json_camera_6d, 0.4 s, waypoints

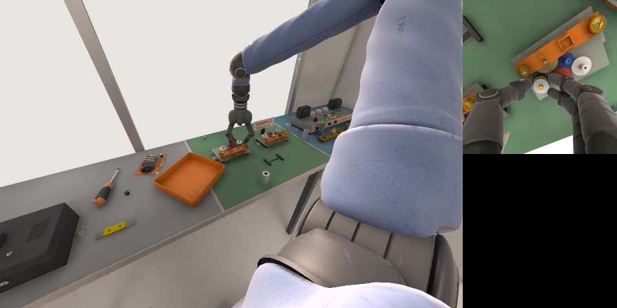R 43 -68 804, 1 80 61, -99 -7 10, 30, tips 0 -27 177, 15 25 178, -15 26 178. Base. Head -40 37. Camera 487, 0 -80 -61
{"arm": {"position": [0.043, -0.068, 0.804], "rotation": [-0.123, 0.603, -0.789, -0.992, -0.065, 0.105], "gripper": 0.030, "thumb": [0.000, -0.027, 0.177], "index": [0.015, 0.025, 0.178], "middle": [-0.015, 0.026, 0.178]}, "base": [0.000, 0.000, 0.000], "head": [-0.704, 0.644]}

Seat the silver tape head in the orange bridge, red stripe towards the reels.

{"arm": {"position": [0.042, -0.078, 0.796], "rotation": [-0.123, 0.603, -0.788, -0.992, -0.065, 0.105], "gripper": 0.030, "thumb": [0.000, -0.026, 0.177], "index": [0.015, 0.025, 0.178], "middle": [-0.015, 0.026, 0.178]}, "base": [0.000, 0.000, 0.000], "head": [-0.703, 0.644]}
